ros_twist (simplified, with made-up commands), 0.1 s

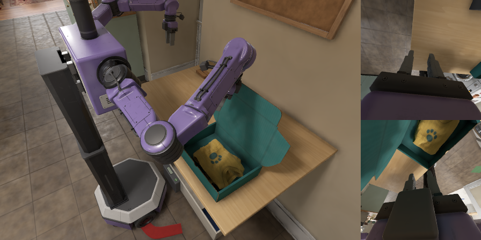R 351 -421 305, -8 18 -98, -68 -73 -8, 33. L 522 230 248, -10 -7 -99, -1 -100 7, 37. Base. Camera -69 -839 795, 37 60 -71, 85 -53 0

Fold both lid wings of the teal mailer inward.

right_twist: {linear: {x: 0.043, y: -0.024, z: 0.093}, angular: {x: 0.14, y: 0.13, z: -0.60}}
right_gripper: {position: 0.033}
left_twist: {linear: {x: 0.000, y: 0.000, z: 0.000}, angular: {x: 0.00, y: 0.00, z: 0.00}}
left_gripper: {position: 0.037}
cmd_vel: {linear: {x: 0.000, y: 0.000}, angular: {z: 0.00}}
